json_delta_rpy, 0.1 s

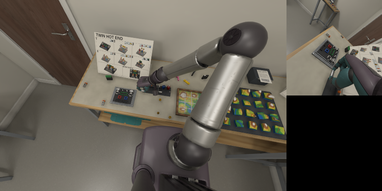R 420 224 76, 7 0 -100, 4 100 1, 9, tips 15 31 124, 15 64 125, 7 45 63, -10 42 56, -22 42 51. Base. Camera 6 163 791, 46 7 -88, 14 -99 0

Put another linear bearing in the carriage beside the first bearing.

{"arm": {"position": {"x": -4.2, "y": 20.0, "z": -2.6}, "rotation": {"roll": 0.2, "pitch": 1.0, "yaw": 0.0}, "grip": 0.00}}
